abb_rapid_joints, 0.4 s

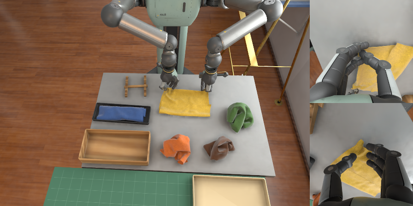R joints 111 11 -115 102 -66 16 47, 482 -17 821, 0 -1 -100, -69 72 0, 22, tips 0 -21 145, 23 19 146, 0 20 147, -23 19 147. L joints 113 38 -120 114 -69 9 -17, 490 200 817, 2 1 -100, 100 0 2, 0, tips 0 4 143, 23 8 143, 0 -11 150, -23 3 143. Torso joints 607. Base. Camera 1269 -16 1870, -54 -6 -84, -5 100 -4
T_ROB_R: MoveAbsJ [111.0,10.7,-114.7,102.3,-65.9,15.9,46.7], vmax, fine, tool0;
T_ROB_R: g_MoveTo 22.4;
T_ROB_R: Set_thumb [0.0,-20.5,144.6];
T_ROB_R: Set_index [23.0,19.4,146.3];
T_ROB_R: Set_middle [0.0,19.5,146.7];
T_ROB_R: Set_ring [-23.0,19.2,146.6];
T_ROB_L: MoveAbsJ [113.0,38.1,-119.6,113.8,-69.3,8.8,-17.1], vmax, fine, tool0;
T_ROB_L: g_MoveTo 0.0;
T_ROB_L: Set_thumb [0.0,3.6,143.4];
T_ROB_L: Set_index [23.0,7.7,142.9];
T_ROB_L: Set_middle [0.0,-10.9,149.9];
T_ROB_L: Set_ring [-23.0,3.2,142.8];
Set_torso [607.2];
Set_base [0.0,0.0,0.0];

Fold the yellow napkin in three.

T_ROB_R: MoveAbsJ [112.1,10.5,-116.5,103.3,-63.7,16.2,30.0], vmax, fine, tool0;
T_ROB_R: g_MoveTo 32.6;
T_ROB_R: Set_thumb [0.0,-25.8,144.6];
T_ROB_R: Set_index [23.0,24.7,146.3];
T_ROB_R: Set_middle [0.0,24.4,146.8];
T_ROB_R: Set_ring [-23.0,24.5,146.6];
T_ROB_L: Set_thumb [0.0,-8.5,137.2];
T_ROB_L: Set_index [23.0,7.2,143.3];
T_ROB_L: Set_middle [0.0,6.1,142.8];
T_ROB_L: Set_ring [-23.0,3.9,143.1];
